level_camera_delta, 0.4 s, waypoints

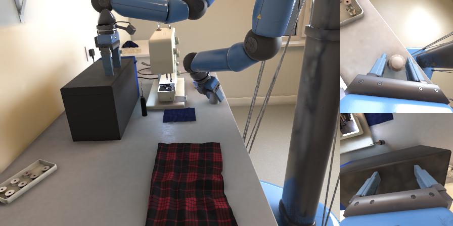R -219 231 921, 0 100 0, -8 0 -100, 94. L 172 419 1063, 45 80 40, 67 0 -74, 54. Camera 449, -3 42 91, 100 6 0

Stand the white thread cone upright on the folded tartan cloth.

R500500500 L500500500500500500494
